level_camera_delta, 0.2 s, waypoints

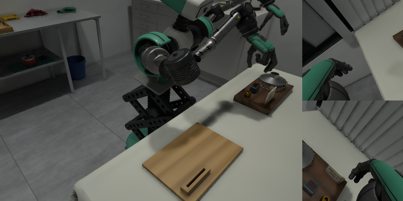R 429 372 785, 2 100 0, 81 -2 -59, 47, tips 15 16 124, 24 78 125, 6 78 125, -10 40 66, -21 39 60. L 662 349 1192, -1 100 0, -79 -1 62, 96, tips 15 12 123, 21 -106 124, 4 -106 125, -13 -107 122, -28 -104 102. Base. Camera 1448, 0 57 82, 100 -1 0

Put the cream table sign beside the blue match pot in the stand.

R471481508501492502508t500495500i500505500m500504500r500500499l500500500 L500500500 B500500500
